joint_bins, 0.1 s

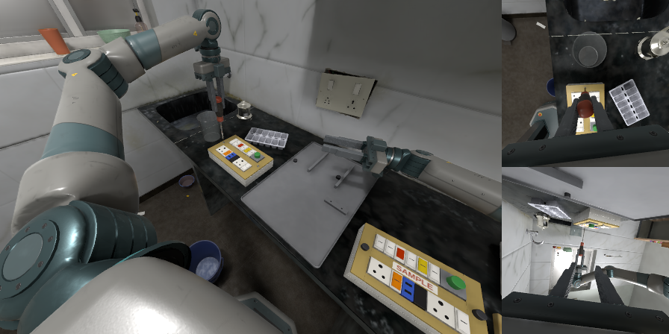R joints 82 27 -97 77 5 50 -107, 655 82 1036, -17 99 0, -99 -17 -1, 46. L joints 111 62 -97 82 -82 103 -77, 607 524 1073, 0 0 -100, 99 -12 0, 30. Torso joints 660. Base. Camera 124 46 1388, 59 39 -71, 55 -84 0

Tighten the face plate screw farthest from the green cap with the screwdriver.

128 128 128 128 128 128 128 92 129 128 126 127 129 128 167 39 128 128 128 128
